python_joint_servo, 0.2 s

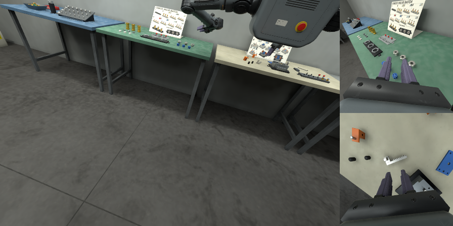R joints 104 37 -121 90 -58 11 -88, 564 -227 954, 10 13 -99, 79 -61 0, 27. L joints 49 76 -78 124 18 -95 -108, 497 477 1040, 57 72 -38, 66 -69 -31, 29. Torso joints 438. Base. Camera -1075 378 1232, 77 11 -63, 26 -95 16
right.servo_j([1.819, 0.648, -2.115, 1.573, -1.010, 0.192, -1.544])
right.gripper.move(0.027)
left.servo_j([0.861, 1.329, -1.353, 2.168, 0.317, -1.650, -1.884])
left.gripper.move(0.029)
torso.move(0.438)
base.move(0.000, 0.000, 0.000)

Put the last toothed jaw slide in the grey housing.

right.servo_j([1.777, 0.605, -2.107, 1.564, -0.947, 0.187, -1.632])
